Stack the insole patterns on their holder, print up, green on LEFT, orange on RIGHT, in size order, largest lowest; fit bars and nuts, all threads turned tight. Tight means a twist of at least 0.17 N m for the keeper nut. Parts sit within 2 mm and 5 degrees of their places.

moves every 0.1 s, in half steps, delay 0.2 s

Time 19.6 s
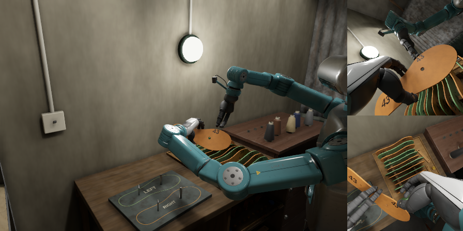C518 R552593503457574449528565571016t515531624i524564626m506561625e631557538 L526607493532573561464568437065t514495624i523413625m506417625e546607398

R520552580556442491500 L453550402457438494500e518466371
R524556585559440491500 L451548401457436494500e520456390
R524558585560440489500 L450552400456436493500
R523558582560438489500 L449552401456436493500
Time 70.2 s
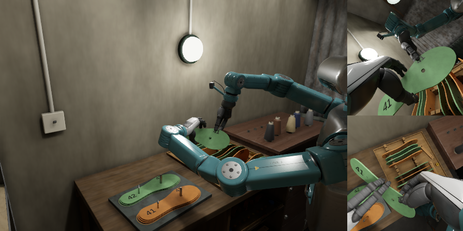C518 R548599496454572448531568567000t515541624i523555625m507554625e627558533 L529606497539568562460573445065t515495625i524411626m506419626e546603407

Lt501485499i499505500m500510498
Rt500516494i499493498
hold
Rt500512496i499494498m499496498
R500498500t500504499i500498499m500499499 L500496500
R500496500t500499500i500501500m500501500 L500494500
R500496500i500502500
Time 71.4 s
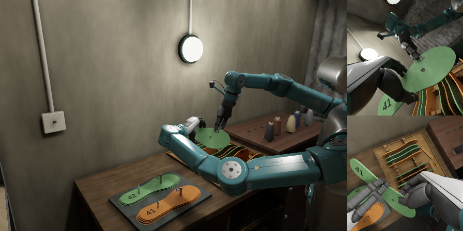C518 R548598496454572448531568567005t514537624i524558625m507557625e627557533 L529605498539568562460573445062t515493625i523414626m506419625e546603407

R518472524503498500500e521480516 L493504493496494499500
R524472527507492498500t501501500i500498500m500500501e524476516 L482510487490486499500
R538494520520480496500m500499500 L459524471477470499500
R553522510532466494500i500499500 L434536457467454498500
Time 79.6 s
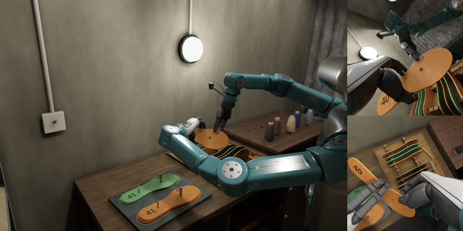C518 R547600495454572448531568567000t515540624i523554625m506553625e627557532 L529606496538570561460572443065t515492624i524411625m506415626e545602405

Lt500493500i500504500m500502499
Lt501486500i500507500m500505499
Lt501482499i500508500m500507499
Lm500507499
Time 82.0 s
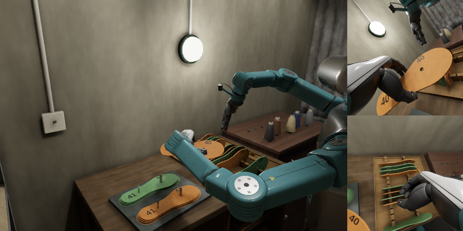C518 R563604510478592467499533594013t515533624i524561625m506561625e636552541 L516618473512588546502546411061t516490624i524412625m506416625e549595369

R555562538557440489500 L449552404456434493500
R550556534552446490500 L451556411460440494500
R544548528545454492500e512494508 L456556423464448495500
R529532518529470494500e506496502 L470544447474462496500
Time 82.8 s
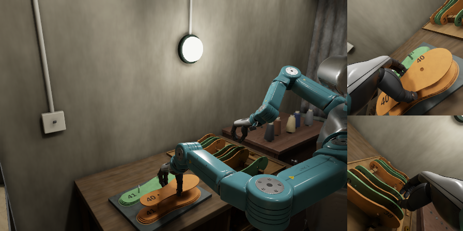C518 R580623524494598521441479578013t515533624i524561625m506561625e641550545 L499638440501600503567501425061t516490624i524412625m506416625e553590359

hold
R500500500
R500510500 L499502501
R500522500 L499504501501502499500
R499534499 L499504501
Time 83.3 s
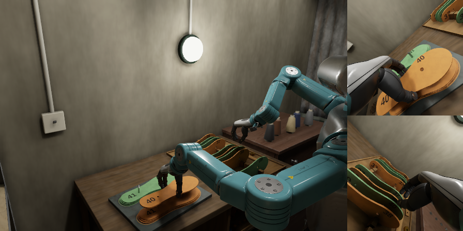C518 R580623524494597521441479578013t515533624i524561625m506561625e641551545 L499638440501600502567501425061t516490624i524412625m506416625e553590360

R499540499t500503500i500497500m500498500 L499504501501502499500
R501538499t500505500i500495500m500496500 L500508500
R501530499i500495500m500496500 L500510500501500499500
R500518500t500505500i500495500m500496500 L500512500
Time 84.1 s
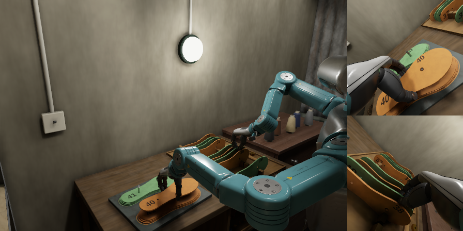C518 R580634524494597521441479578001t515538625i524555626m506555625e637557545 L499642441503600503566501425061t516490624i524412625m506416625e552591360

Rt502514494i498493496m499495497
Rt502518493i497491496m499493496
Rt502516494
R500496500 L500500500
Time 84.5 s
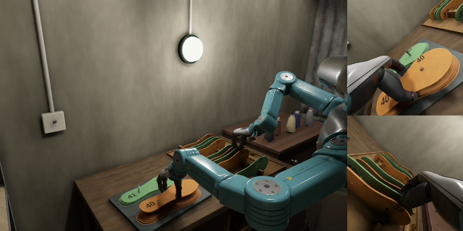C518 R580634524494598521441479578000t515540624i524554625m506555625e637557545 L499643441503600503566501425061t516490624i524412625m506416625e552591360

R500484500 L500504500
R500466500e511474496 L500510500t500488499i500507500m500506499
R501436501 L500518500t500496500i500502500m500502500
R500408500 L500526500t500501500i500499500m500499500
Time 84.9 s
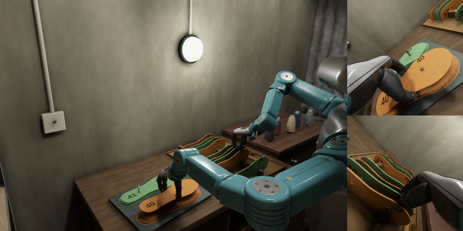C518 R580632524494598521441479578000t515540624i523554626m506554624e638555545 L499643441503600503566501425061t516490624i524412625m506416625e552591360

R496398496496504502500 L501524499t500501500i500498500m500498500
R488404492490510502500e526456491 L501518499t500501500i500498500m500498500
R470428479475526504500 L500510500t500502500i500498500m500498500
R454452467459542507500 L500504500t500506500i500495500m500494500
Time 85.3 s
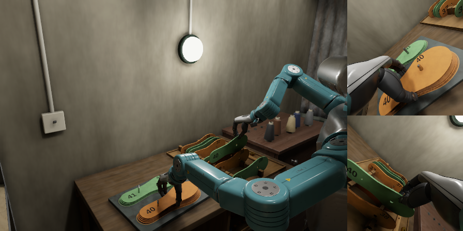C518 R580613523493598519443480580000t515540624i523554626m506554624e644545544 L499648441503600503566501425065t516492624i524410625m507415625e553593360

R442472457448554507500 L500498500t500510500i500492500m500490500
R438482453443560511500 L500488500t500508500i500495500
R437486450440562511500 L501462501501502501500i500499500
R437488450440562511500e462526474 L503438505504506501500t500502500i500501500m500498500e500478494
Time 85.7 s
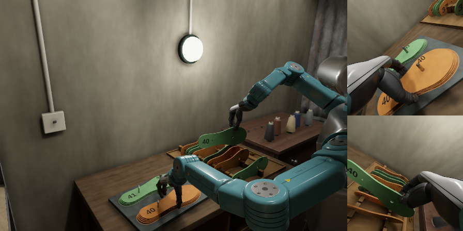C518 R570604515490599491472506596000t515540624i523554626m506554624e637548539 L499648441503600503566501425080t515500624i524404625m507407625e553593360

R439490448440562511500e466524475 L513426522511518502500i500499500e501476493
R440490450443560511500 L522424541522532506500i500499500
R448492456451552510500 L535422563534548506500
R460494467462540509500 L543420578542562507500
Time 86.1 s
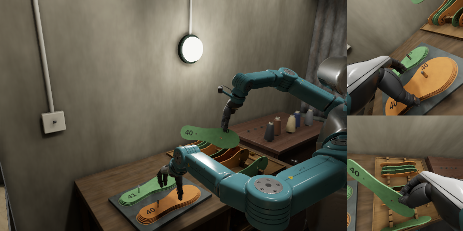C518 R556601503470586458514548587000t515540624i523554626m506554624e630554534 L501635444502600509558507419085t515503624i524403625m507404625e553589359

R478496480476524506500 L546420584546568509500
R491498492489510504500 L544420587547568510500
Rt502515494m500495498 L544420587547568510500
L545422588547568510500
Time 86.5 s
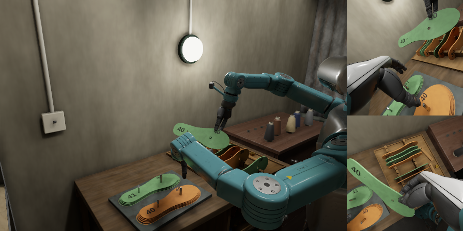C518 R548599496454572448531568567000t515540624i523554626m506554624e627557533 L510618461507593537517536408085t515503624i524403625m507404625e550592366

L544430589546566509500
R500500500 L542442588542560507500
L537468578532544507500e490504608
L532496563520528504500
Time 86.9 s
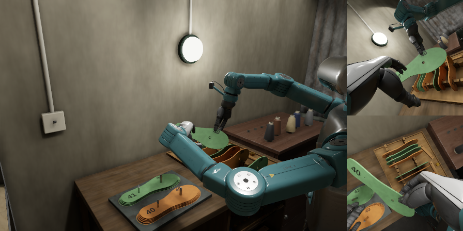C518 R548599496454572448531568566000t515540624i523554626m507554624e627557533 L520601481525577559472564428085t515503624i524403625m507404625e544598390

L521510540510514504500
L511514521
L503508508
hold
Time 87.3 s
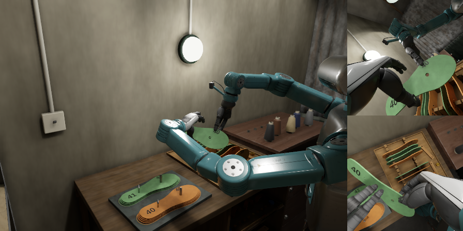C518 R548599496454572448530568567000t515540624i523554626m507554624e627557533 L527600493534570563458571444085t515503624i524403625m507404625e544599401

L500500500
hold
L500502500t500497500i500503500m500503500
L503506503499498499500i500501500m500501500
L506510505497496500500t500492501i500504501m500504500
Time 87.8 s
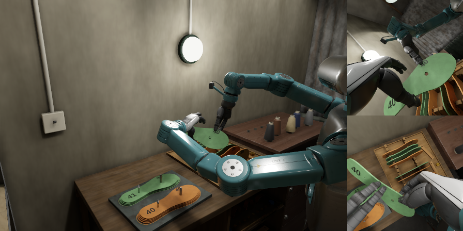C518 R548599496454572448530568567000t515540624i523554626m507554624e627557533 L527601493534570563458571444085t515503624i524403625m507404625e544599401

L508514509497496500500t500499500i500501500m500501500
L508516512499496499500t500494500i500504500m500503500
L508514512t499501500i500500499m500501500
L505510510t500498500i500501500m500502500
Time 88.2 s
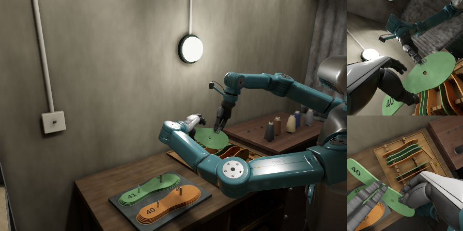C518 R548599496454572448530568567000t515540624i523554626m507554624e627557533 L528603495533571563460570441077t516498625i524406626m507407625e545601400

Lt500503500i500499500m500499500
Lm500499500
hold
hold
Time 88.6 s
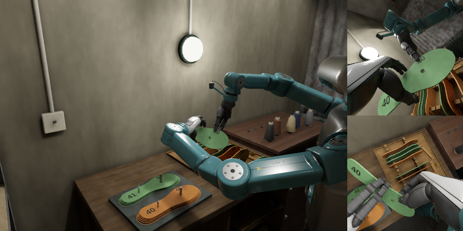C518 R548599496454572448530568567000t515540624i523554626m507554624e627557533 L529605496533571563461571441077t515499625i524407625m507407625e545602401

Lt500499500i500502500m500503500
Lt500497500i500505500m500505500
Lm500505500
Lt500497500i500505500m500505500
Lt500497500i500505500m500505500
Li500505500m500505500
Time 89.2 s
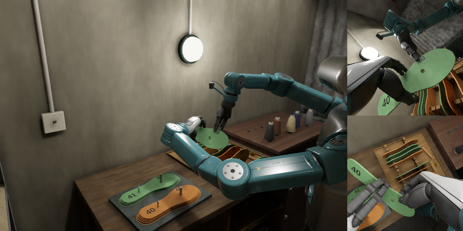C518 R548599496454572448530568567000t515540624i523554626m507554624e627557533 L529605496533571563461571441069t515496625i524412625m507413625e545602401

Lt500497500i500500499m500505500
Lt500502500i500499500m500505500
Lm500505500
Lt500495500i500504501m500502500
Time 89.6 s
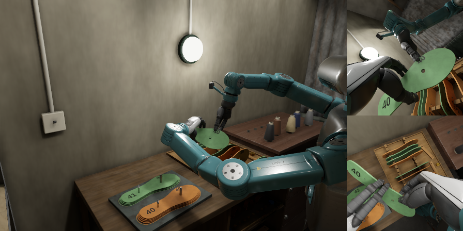C518 R548599496454572448530568567000t515540624i523554626m507554624e627557533 L529605496533571563461571441065t515495625i524413625m506418626e545602401

Lt500488500i500507500m500504499
Rt501515494i499490496m499496499 Lt500483499i499509499m500506498
Lm500507498
Lt501484499i499509499m500508498
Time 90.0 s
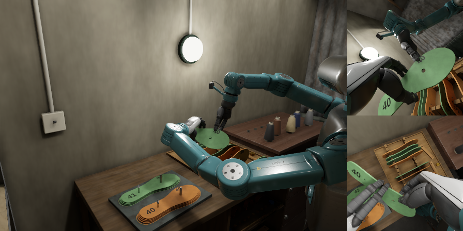C518 R548599496454572448530568567000t515540624i524554626m507554624e627557533 L529605496533571563461571441061t515494625i524416625m506420625e545602401

Li500509500
Lt502484499
hold
Rt501511496i498493497m500496499
R499496501t500504499i499498499m500499500 L501498499
R499494501t500499500i500501500m500501500 L501496499
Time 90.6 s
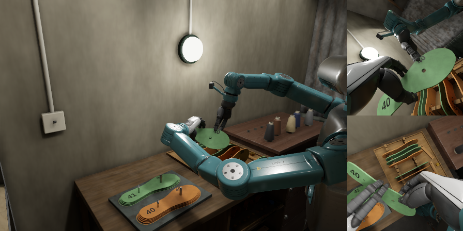C518 R548599496454572448531568567000t515540624i525554626m506554625e627557533 L529605496533571563461571441060t515493624i524416625m507420625e545602401

Rt500499500i500501500m500501500
Rt500498500i500502500m500502500 L501498501
Ri500502500m500503500
R501498501t501495500i500507500m500506500
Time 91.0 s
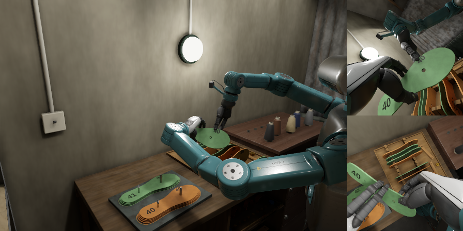C518 R547598496454572448530568567003t514538624i525556626m506556625e627556533 L529604496533571563461571441060t516494624i524416625m507421625e545601401

R506488508t501495500i499506500
R511478521t501495500 L499500499499498501500
R515472535504498498500t500497500 L490506494494492500500
R516478546508492497500t500500501i500499500m500499500 L476514484489484498500
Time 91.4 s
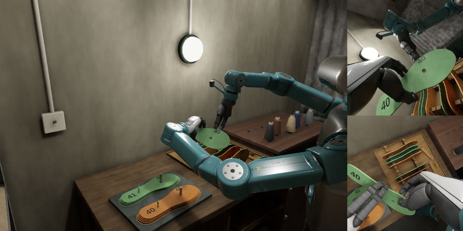C518 R549596498454572448530568567014t515533624i524562626m506562625e629555534 L529604496532571563461570441060t516494624i524416625m507421625e545601400

R507500562520478496500t500501500 L450528469477468496500
R498526581535464494500 L425542455466450494500e498476436
R492544597545454492500 L410550447460440491500e498466436
R491552607552446490500 L404554442457436491500
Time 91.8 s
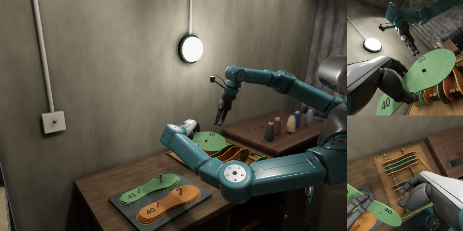C518 R551596511464580453521556580013t515533624i524561626m506561625e631555536 L519610490521580556478560423060t516494624i524416625m507421625e544599392

R491556612555444490500e507512514 L403554444454436491500
R493558614556444491500e508514521 L403554444454436491500
R491558612555444492500e514516526 L400558444454434491500e500474500
R493558611555444492500 L402560445456436493500e492470530
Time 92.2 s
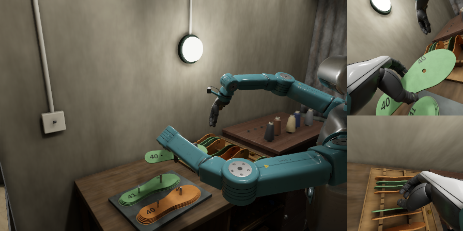C518 R550608536486596477488521597013t515533624i524561626m506561625e632558539 L497623477505594533522531408060t516494624i524416625m507421625e544591385

R492558608553444491500 L414560456460444494500e492476549
R495552599549448493500 L431550466469456496500e496484555
R497544572537462495500 L460540478479474497500
R497528546524476497500 L481520491490488499500
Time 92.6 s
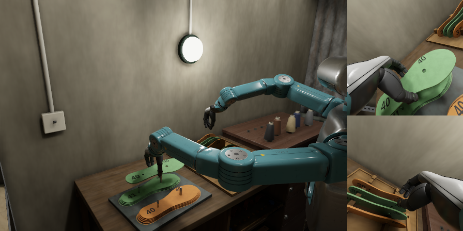C518 R549620560495599512450488586013t515533624i524561626m506561625e635562546 L479635466502600507559504419060t516493624i524416625m507421625e543587393

R498514520513488498500 L494510498
hold
L500500500499500501500
R500500500
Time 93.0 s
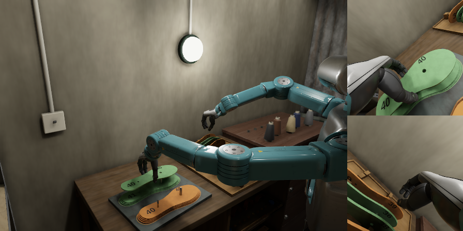C518 R549624566495597522441479578013t515533624i524561626m506561625e637563547 L476638465502600503563500423060t516493624i524416625m507421625e543587396

hold
R500502500
R500512500 L500500500501500499500
R500522500499500501500 L500502500503500497500
R500534500 L500506500503502497500
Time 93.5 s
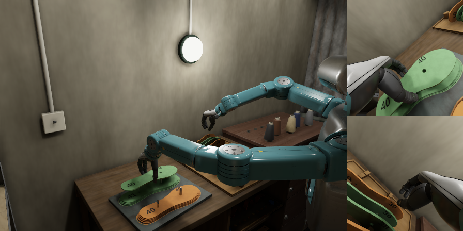C518 R549624566495597522441479578013t515533624i524561626m506561625e636564548 L476638465502600502563500423060t516493624i524416625m507421625e543587396

R499540501t500502500i500496500m500497500 L500506500504502498500
R500538500t500504500i500494500m500495500 L500508500
R500530500t500504500i500493499m500495500 L500510500501500499500
R500520500t500504500i500493499m500495500 L500512500
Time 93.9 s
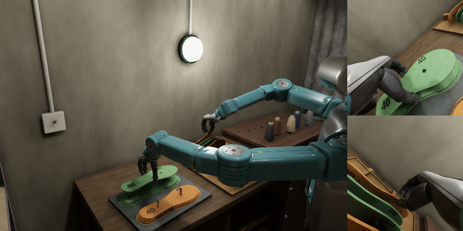C518 R549631567495598522441480578010t515534624i524559626m506559625e636568548 L476639465504600505563501422060t516493624i524416625m507421625e543588396

R500508500t500504500i500494500m500495500 L500512500
Rt500499500i499500500m500497500 L500510500
Rt500506498i498498498m500498498 L500506500
R500502500t501512496i498495497m500496497
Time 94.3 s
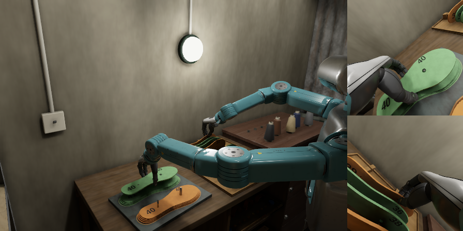C518 R549635567494597522441479578001t515537625i525553626m506554626e635570548 L477642465504600505563501422060t516493624i524416625m507421625e543590397

Rt502517494i498492497m499494496
Rt502515494
Rt502515494i498491496m499492496
R500498500
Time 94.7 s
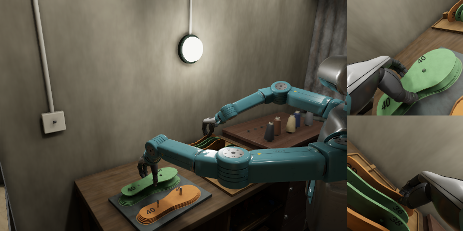C518 R549635566495597522441479578000t515539624i524553625m506554625e635570548 L477642465504600505563501422060t516493624i524416625m507421625e543590397

R500484500 L500504500
R500464500i498492497m500493497 L500510500t500488500i499507500m499505500
R500434500 L500520500t500496500i500502500m500502500
R500410500e510452495 L500526500t500501500i500499500m500499500
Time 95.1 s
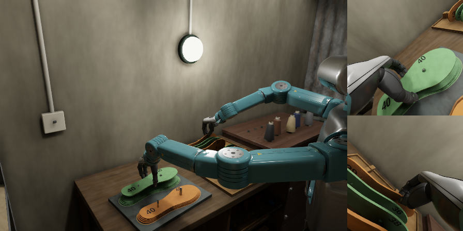C518 R549631566495597522441479578000t515539624i524553625m506553625e636568548 L477643465504600505563501422060t516493625i524416625m507420625e543590397

R499400492497504500500 L500524500t500501500i500499500
R500404479490510502500 L499518499t500501500i500498500m500498500
R498426448478522504500 L500510500t500502500i500498500m500498500
R497450419465536506500 Lt500505500i500494500m500491500
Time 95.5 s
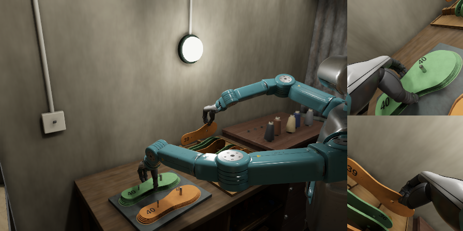C518 R549612564494598519444481580000t515539624i524553625m506553625e638559547 L476648465504600505563501422064t516495624i524415625m507419625e543593398

R498472394454548507500e468486455 L500498500t500508500i500491500m500486500
R498482381447554509500e468490455 L499490499t500505500i500492500
R500486377445556510500e471496461 L501466499
R502488377444558509500e474500466 L506442502501504501500
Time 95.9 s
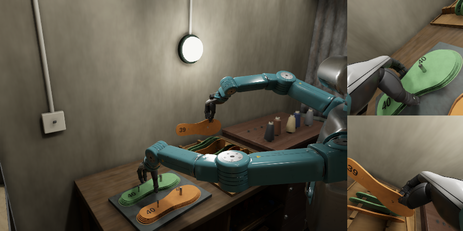C518 R548604542490599490473507596000t515539624i524553625m506553625e632555538 L476648465504600505563501422082t516502624i524406626m507406625e543593398

R504490375445558508500 L522428509510516504500
R501490375445556508500 L541424515520528504500
R501492381447552509500 L564422524533544508500
R502492392452548509500 L583420533542558510500e507508444
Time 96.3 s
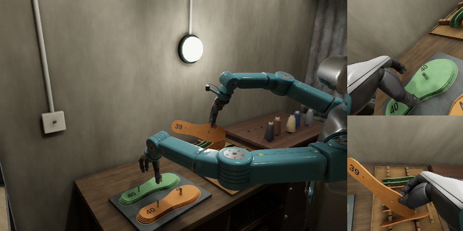C518 R547601514472587459512545589000t516539624i524553625m506553625e628556533 L481634467503599512554508416083t516502624i524404626m507404625e543588391

R502494422465536506500 L590420537546566511500
R501498450479522503500 L592420538547568510500
R500500479490510502500 L592422538549568508500t499500500
R500500494t500515494 L590422540550568510500
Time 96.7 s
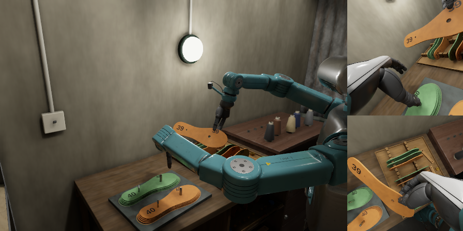C518 R547600496455573448530567568000t516539624i524553625m506553625e626558532 L499617475507591540511539409083t516502624i524404626m507404625e544592383

L589428544547566510500
L584440547543560509500
L568468547532546507500e498514560
L548496542520528504500e501512547
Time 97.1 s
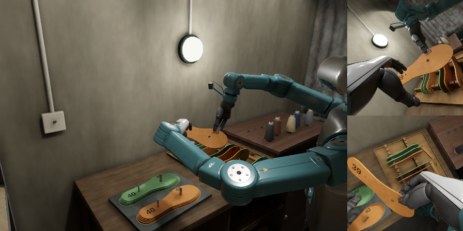C518 R547600496454572448531568567000t515539624i524553625m506553625e626558532 L519601485525575561469566432083t515503624i524404626m507404625e544597391

L529510531510514501500e503510530
L515514519
L505510510
hold
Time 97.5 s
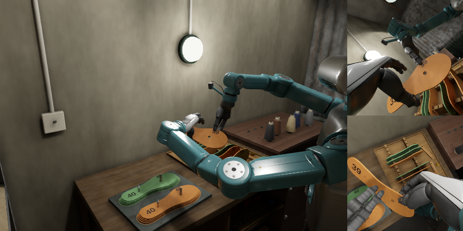C518 R547600496454572448531568567000t515539624i524553625m506553625e626558532 L526601491532570564459571443083t515503624i524404626m507404625e544599398

hold
hold
L502502504497502500500t500498500i500501500
L502506510493502502500t500495501i500502500m500503500
R500500500 L505510515493502502500t500498500m500502500
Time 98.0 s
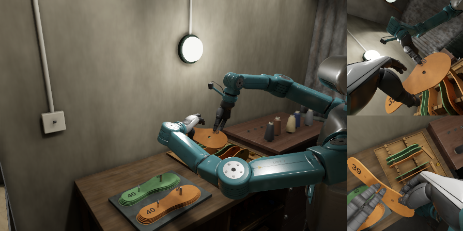C518 R547600496454572448531568567000t515539624i524553625m506553625e626558532 L526602492533570563459571443083t515502624i524404626m507404625e544599399

L508514518494502500500t500498500
L508516515t500493500i500503500m500504500
L505512510t500501500i500499500m500501500
Lt500495500i500503500m500504500
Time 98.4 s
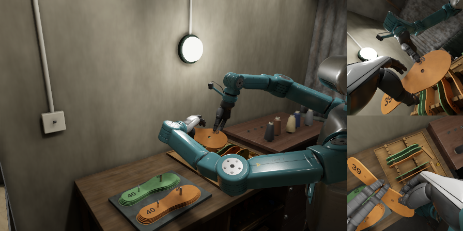C518 R547600496454572448531568567000t515539624i524553625m506553625e626558532 L528604495533573560457568441076t515498625i524407626m507407625e544599402

Lt500502500i500501500m500499500
Rm500495498
Lm500499500
Lt500500499i500502500m500503500
Lt500498499i500504500m500505500
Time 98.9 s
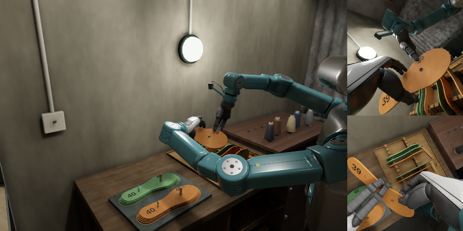C518 R547600496454572448531568567000t515539624i524553625m507553625e626558532 L528605496533573560458568441074t515497625i524408626m507408625e545599403

Lt500497500i500504500m500505500
Lt500495500i500504500m500505500
Lt500495500i500504500m500505500
Lt500496500i500505500m500505500
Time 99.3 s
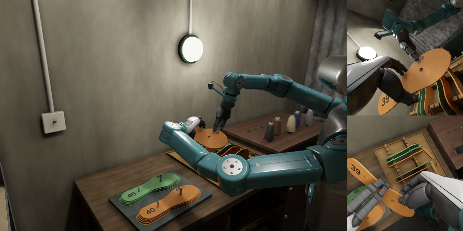C518 R547600496454572448531568567000t515539624i524553625m507553625e626558532 L528605496533573560458568441068t515495624i524412626m507413625e545599403

Lt500501500i500499500m500505500
Lt500501500i500499500m500505500
Lt500497500i500501500m500501500
Lt500489500i499505500m500502499
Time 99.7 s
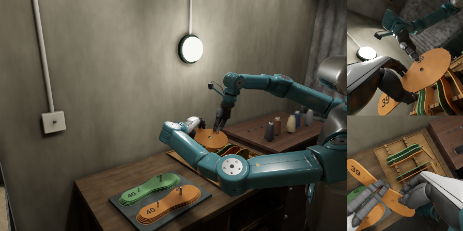C518 R547600496454572448531568567000t515539624i524553625m507553625e626558532 L528605496533573560458568441063t515494624i524413625m507418625e545599403

Lt501483499i499508500m500505499
Lt501483499i499508500m500507499
Lt502483499i500509500m500509499
hold
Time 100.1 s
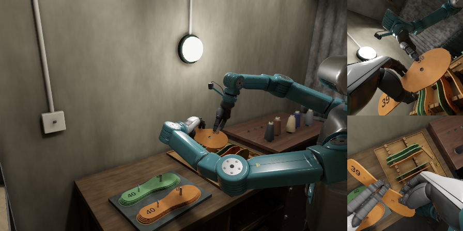C518 R547600496454572448531568567000t515539624i524553625m507553625e626558532 L528605496533573560458568441059t515491624i524414626m507419625e545599403

hold
R500498500t500507498i499495499m499497499 L500496500
R500494500t501500500i500499500m500499500 L500494500
Rt500499500i500501500m500501500
Rt500499500i500502500m500502500
Rt500499500i500503500m500503500
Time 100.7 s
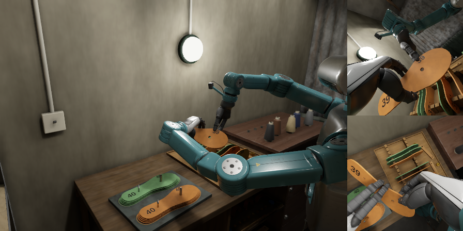C518 R547599496454572448531568567001t515537624i524554626m507553625e627557532 L528604496533573560458568441059t515491625i524415626m507419625e544599403

R501498501t500498500i500503500m500503500
R505490510t500494500i500507500m500507500
R512482519t500496500
R523476526501498499500t500497500 L495504490496494499500
